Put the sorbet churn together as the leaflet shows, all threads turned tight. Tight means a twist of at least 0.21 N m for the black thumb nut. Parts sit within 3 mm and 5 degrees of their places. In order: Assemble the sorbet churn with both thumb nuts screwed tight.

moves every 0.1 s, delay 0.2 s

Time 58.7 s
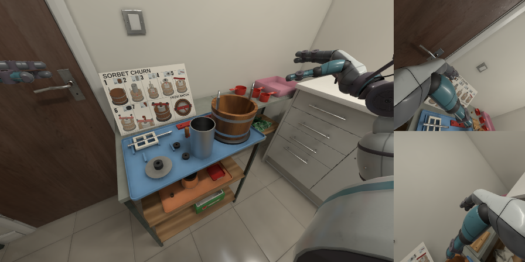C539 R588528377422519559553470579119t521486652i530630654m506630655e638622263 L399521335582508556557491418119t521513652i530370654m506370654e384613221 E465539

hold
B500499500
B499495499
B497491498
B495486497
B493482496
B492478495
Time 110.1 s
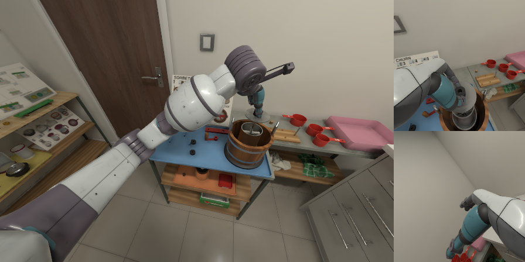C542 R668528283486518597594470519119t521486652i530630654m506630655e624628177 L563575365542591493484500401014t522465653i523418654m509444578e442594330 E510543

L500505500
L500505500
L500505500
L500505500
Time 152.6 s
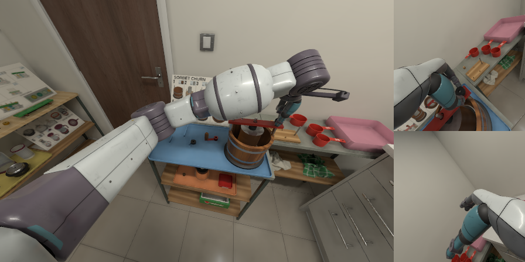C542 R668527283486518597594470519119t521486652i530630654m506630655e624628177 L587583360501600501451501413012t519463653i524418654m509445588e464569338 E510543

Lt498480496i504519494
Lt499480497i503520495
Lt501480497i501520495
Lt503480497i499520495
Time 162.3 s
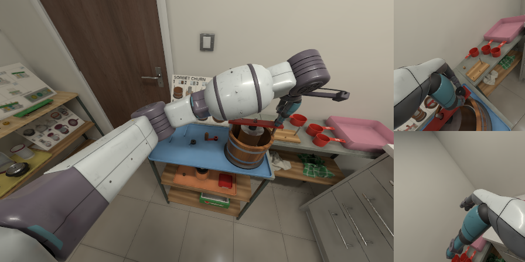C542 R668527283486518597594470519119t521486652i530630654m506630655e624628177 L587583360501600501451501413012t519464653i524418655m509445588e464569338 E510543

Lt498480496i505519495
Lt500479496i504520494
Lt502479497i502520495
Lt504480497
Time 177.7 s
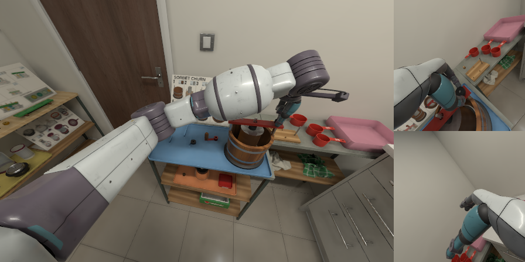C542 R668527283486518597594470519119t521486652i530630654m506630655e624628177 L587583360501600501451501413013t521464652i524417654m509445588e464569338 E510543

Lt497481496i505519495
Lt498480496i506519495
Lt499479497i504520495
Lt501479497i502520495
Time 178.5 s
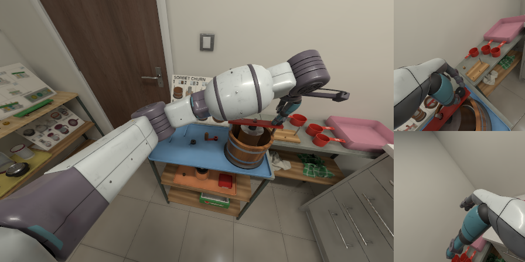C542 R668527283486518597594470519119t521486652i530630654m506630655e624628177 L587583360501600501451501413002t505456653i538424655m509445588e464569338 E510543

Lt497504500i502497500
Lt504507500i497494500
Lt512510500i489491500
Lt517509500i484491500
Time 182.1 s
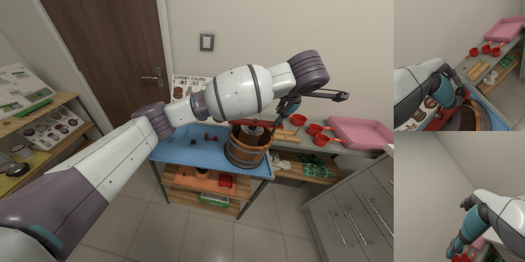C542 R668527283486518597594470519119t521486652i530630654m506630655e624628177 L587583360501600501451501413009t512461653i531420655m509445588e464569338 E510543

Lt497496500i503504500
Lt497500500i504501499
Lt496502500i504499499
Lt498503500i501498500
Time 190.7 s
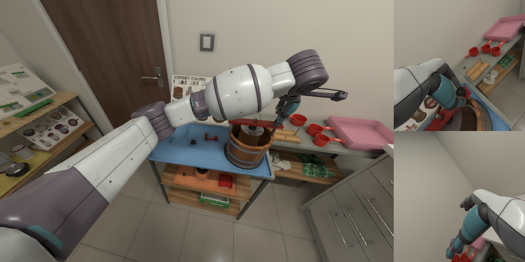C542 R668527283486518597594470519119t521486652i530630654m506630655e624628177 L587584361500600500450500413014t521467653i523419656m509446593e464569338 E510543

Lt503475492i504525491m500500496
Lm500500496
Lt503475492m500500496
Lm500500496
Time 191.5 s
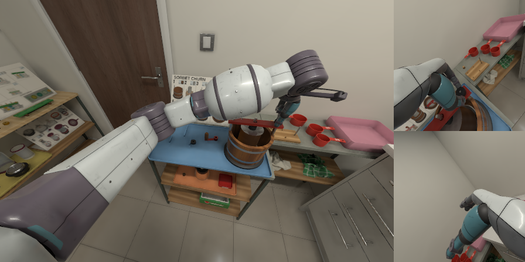C542 R668527283486518597594470519119t521486652i530630654m506630655e624628177 L587584361500600500449500414012t521465653i523420655m509446582e464569338 E510543

L501500500500508500500
L501500499500508500500
L501499499499508499500
L501499500499509499500
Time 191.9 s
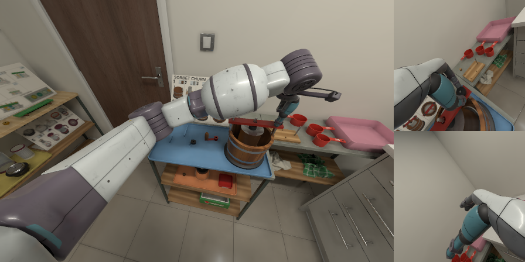C542 R668527283486518597594470519119t521486652i530630654m506630655e624628177 L587584361500600501439500421012t523465653i523420655m509445579e462569338 E510543

L501500499500509500500t498475492m500499499
L501499499500508500500
L502499499500507500500
L502500499500505500500
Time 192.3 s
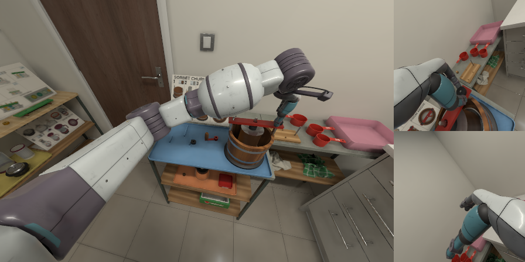C542 R668527283486518597594470519119t521486652i530630654m506630655e625628176 L587584361500600500430500428012t525465653i523420655m509445579e460570338 E510543

L501500499500504500500
L501500499499503499500
L501500499499503499500t496475492i505526491
L501499499500504500500
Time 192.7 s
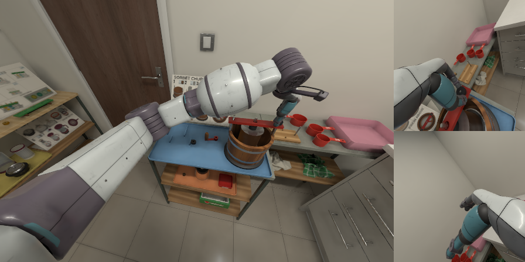C542 R668527283486518597594470519119t521486652i530630654m506630655e624628177 L587584361500600501425500433013t525465653i523420655m509444578e459570338 E510543

L502500499500504500500
L502500499500504500500t495475492i504526491
L500500500500500500500
hold
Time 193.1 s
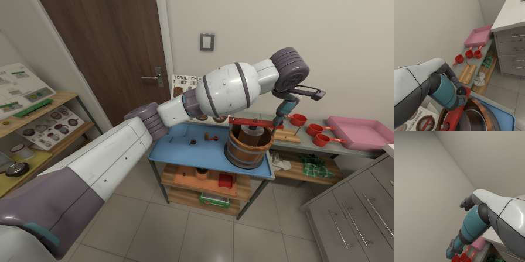C542 R668527283486518597594470519119t521486652i530630654m506630655e624628177 L587584361500600500423500436013t525465653i524420655m509444578e458570338 E510543

hold
hold
Lt494475492
Lt496480494i504521493
Lt498492498i501508498
Lt500501500i500499500
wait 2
Lt499500500i500499500
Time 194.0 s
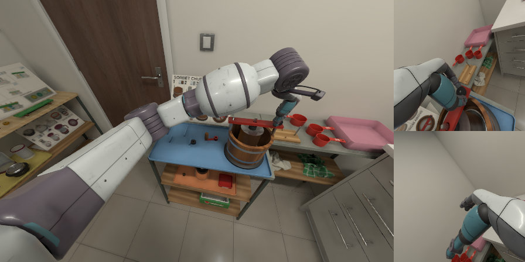C542 R668527283486518597594470519119t521486652i530630654m506630655e624628177 L587584361500600500423501436015t526467653i523418655m509444578e458570338 E510543

L500500500t499502500i500498500
Lt498506500i499493500m500501504
Lt497508500m500501507
Lt497505500m500500507
Lt498501500m500500508
Lm500500507
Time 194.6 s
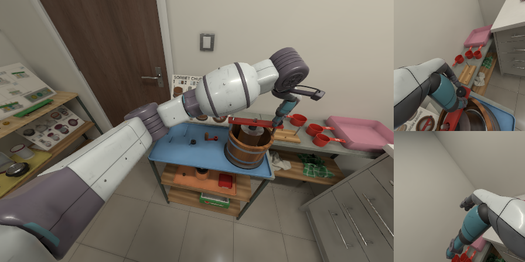C542 R668527283486518597594470519119t521486652i530630654m506630655e624628177 L587584361500600500423500436023t524472653i522412655m509445582e458570338 E510543

Lm500500503
Lm500500503
hold
hold
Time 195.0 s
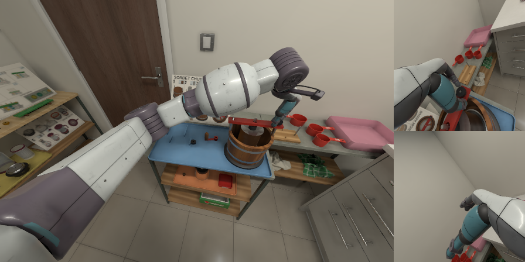C542 R668527283486518597594470519119t521486652i530630654m506630655e624628177 L587584361500600500423500436025t522474653i522411655m509445591e458570338 E510543

L499488501t500502500i500498500
L496478506500499500500t499504500i499496500
L486480520500496500500
L476490534500493500500i500498500
L470496542500492500500
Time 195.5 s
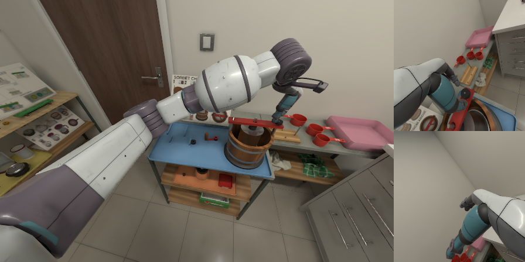C542 R668527283486518597594470519119t521486652i530630654m506630655e624628177 L585578363500600500424501435029t522476653i522408655m509445592e458568339 E510543

L468499545500491500500e478494503
L468499545500491500500
L468500544500492500500
L466504540501491500500
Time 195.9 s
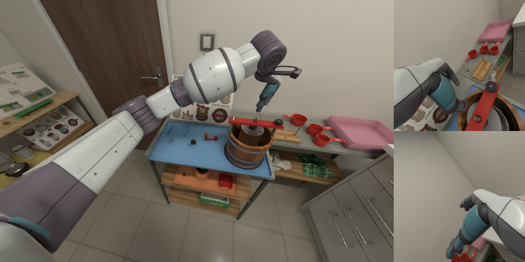C542 R668527283486518597594470519119t521486652i530630654m506630655e624628176 L572576381500600500433500426031t521477653i522407655m509445592e451565340 E510543

L462509535501490500500
L457517523500491500500e468508497
L455524511500491500500
L456530500501491500500
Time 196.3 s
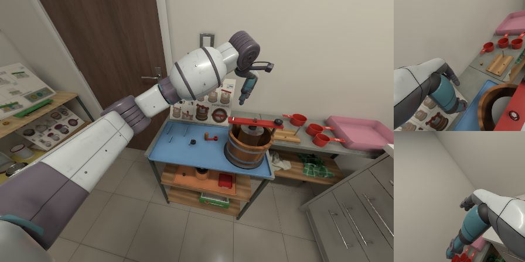C542 R668527283486518597594470519119t521486652i530630654m506630655e624628177 L557579398500600500443500418031t521477653i522407655m509445592e441565340 E510543

L459533491500492501500
L460534486500493501500
L460533486500493500500e460519484
L460534486499492500500e461517483
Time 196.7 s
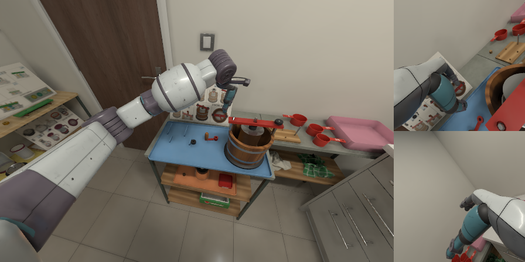C542 R668527283486518597594470519119t521486652i530630654m506630655e624628177 L538592397500600500454501411031t521477653i522407655m509445592e425574336 E510543

L460534486499492501500
L460535486499493501500
L460534486500493500500
L460534486500493500500
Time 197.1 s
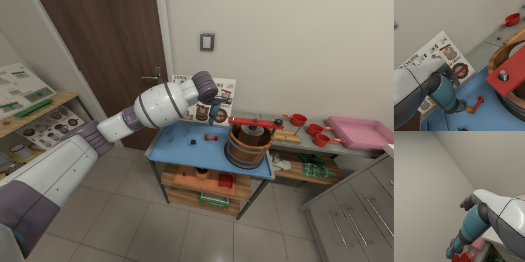C542 R668527283486518597594470519119t521486652i530630654m506630655e624628177 L520607390500600500465500406031t521477653i522407655m509445592e407582328 E510543

L461533486499493501500e466510477
L465529488499494501500e470506479
L471525489500495500500e475506481
L480518492500496500500
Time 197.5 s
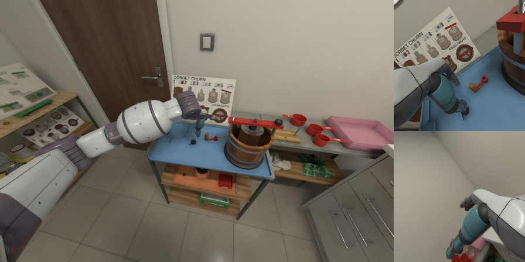C542 R668527283486518597594470519119t521486652i530630654m506630655e624628177 L503621385500600500475500403031t521477653i522407655m509445592e392589318 E510543

L488511496
L495505499499499501500
hold
hold
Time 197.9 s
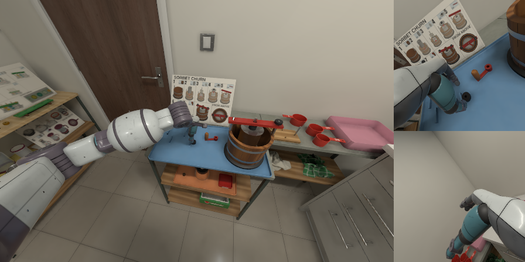C542 R668527283486518597594470519119t521486652i530630654m506630655e624628177 L495628382500600501480501402031t521477653i522407655m509445592e383591311 E510543

L500500500500500500500
hold
hold
hold
hold
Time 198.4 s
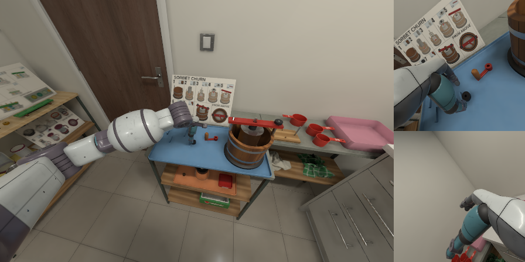C542 R668527283486518597594470519119t521486652i530630654m506630655e624628177 L495628382500600500480500402031t521477653i522407655m509445592e383591311 E510543

L500508500
L499516500
L499519500
L499518500
L500515500
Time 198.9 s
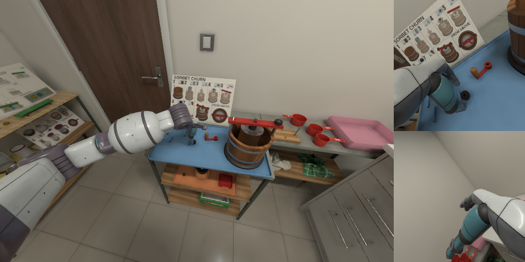C542 R668527283486518597594470519119t521486652i530630654m506630655e624628177 L495632382500600500480500402031t521477653i522407655m509445592e383593310 E510543

L500511500
hold
L500502499
L500500500
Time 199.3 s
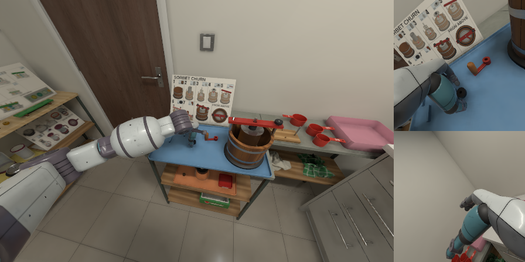C542 R668527283486518597594470519119t521486652i530630654m506630655e624628177 L495638382500600500480500402031t521477653i522407655m509445592e383595309 E510543

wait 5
Lt500497500i500503500
Lt500494500i500507500
Lt500491500i501510500
Lt500489500i501511500
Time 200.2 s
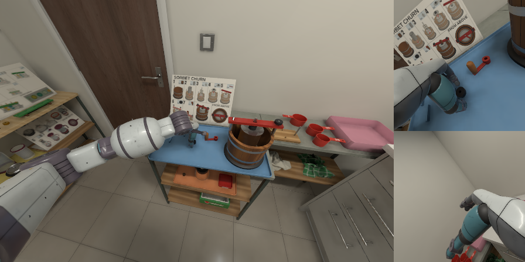C542 R668527283486518597594470519119t521486652i530630654m506630655e624628177 L495639382500600500480500402030t521477653i522407655m509445592e383596308 E510543

Lt500490500i501507500
Lt500497500i501506500
Lt500497499i501507498
Lt501488496i502517495m500500497
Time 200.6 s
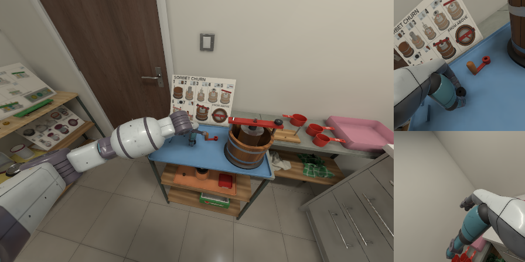C542 R668527283486518597594470519119t521486652i530630654m506630655e624628177 L495638382500600500480500402015t521466654i523418655m509445592e383596309 E510543

Lt503478493i504523492m500501496
Lt503475492i504523492
Lt503474492i504525491m500500496
Lt502481495i503519494m500500496
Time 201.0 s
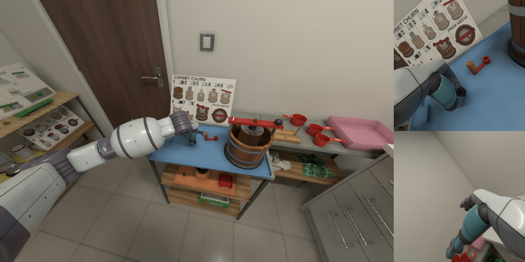C542 R668527283486518597594470519119t521486652i530630654m506630655e624628177 L495639382500600500480500402013t521466653i523421655m509445590e383596308 E510543

Lt502489498i502512497m500500496
L500498500i502511497m500500496
L500490500m500500496
L500480500m500500496e499490506
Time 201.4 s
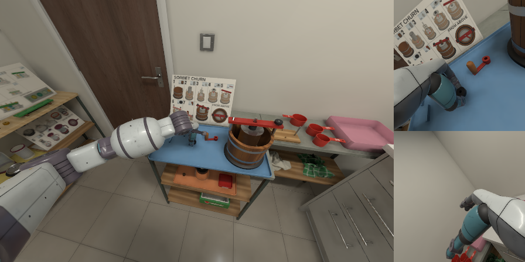C542 R668527283486518597594470519119t521486652i530630654m506630655e624628177 L495639382500600500480500402013t521466653i524421655m509446585e383596308 E510543

L500471500e499486508
L500466500500499500500m500499498e501486509
L501464500e502486509
L501464500e503486510
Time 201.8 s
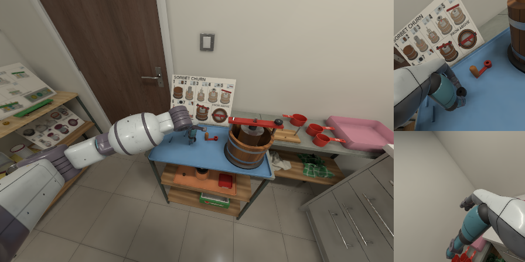C542 R668527283486518597594470519119t521486652i530630654m506630655e624628177 L495631382500600500480500402013t522467653i524421655m509446580e383592310 E510543

L501464500e503486510
L502463500500499500500e505486511
L508462499500498500500e512486514
L515461496499497500500e519487518
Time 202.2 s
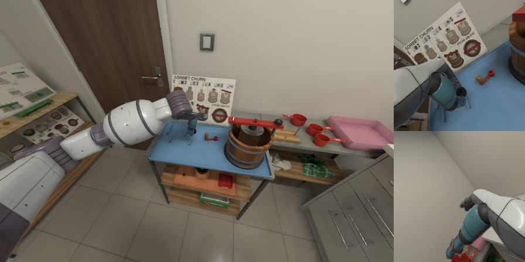C542 R668527283486518597594470519119t521486652i530630654m506630655e624628177 L495615382500600500481500402014t522467653i524421655m509445579e383586314 E510543

L525463493499495501500t502485496i502514496m500499499e530489523
L535467490500493501500t502486497i502512497e541490526
L542469489500492501500t502484496i502515496e549490527
L546471488500491501500t502482495i502518495e553485527
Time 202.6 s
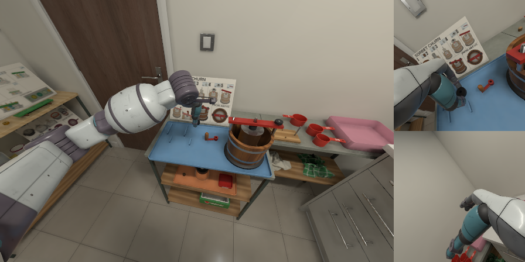C542 R668527283486518597594470519119t521486652i530630654m506630655e625627177 L501598380500600500486500401014t522467653i524421655m509444579e391581322 E510543

L547472487500491500500t503479494i503520494e549470527
L546472487500491500500t503477493i504523492e543452526
L544473487499491500500t503475492i504525491e541442524
L542476488499492500500e539443519
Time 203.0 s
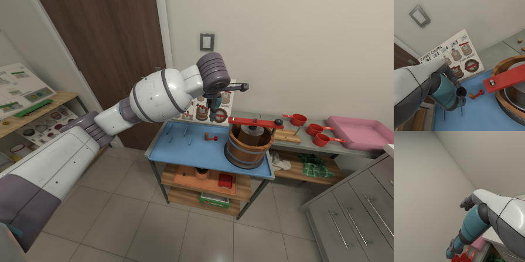C542 R667527283486518597594470519119t521486652i530630654m506630655e624627177 L520586374500600500499500400013t522466653i523421655m509444578e412573333 E510543

L533489491500493500500e531459511
L522501494500494500500e521474506
L510506497e509488502
hold
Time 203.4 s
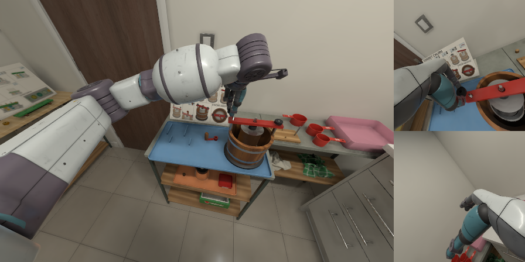C542 R667527283486518597594470519119t521486652i530630654m506630655e624628177 L537577370499600500511500401013t522465653i523421655m509444578e428551342 E510543

Lt503478494i504522493
Lt502485496i502515495
Lt502489497i502511497
hold
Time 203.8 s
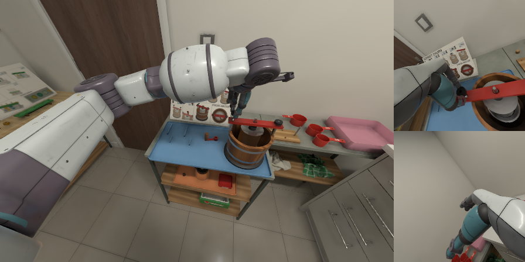C542 R668528284486518597594470519119t521486652i530630654m506630655e624628177 L540579369500600499514499401013t522465653i523421655m509444578e431548342 E510543

hold
Lt501489498
hold
hold
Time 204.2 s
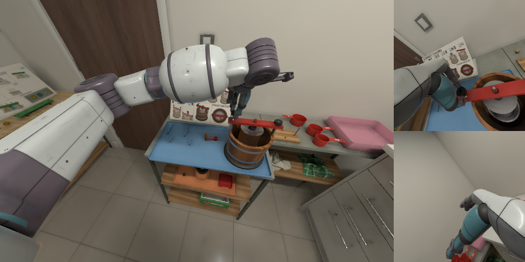C542 R668528283486518597594470519119t521486652i530630654m506630655e624628177 L540579369500600499514499401014t522466653i524420655m509444578e431548342 E510543

hold
L500502499501500502500e501495501
L499504499501500503500e502489501
L500504499501500502500e500488501
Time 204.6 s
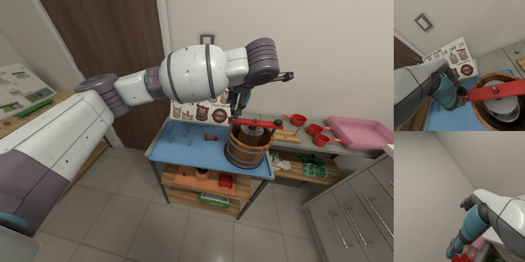C542 R668528283486518597594470519119t521486652i530630654m506630655e624628177 L540579369499600499514499401014t522466653i524420655m509444578e431548342 E510543

L500504499501500501500e499488501
L500506499e499490500
L500504501e498490500
L499505500e498491500
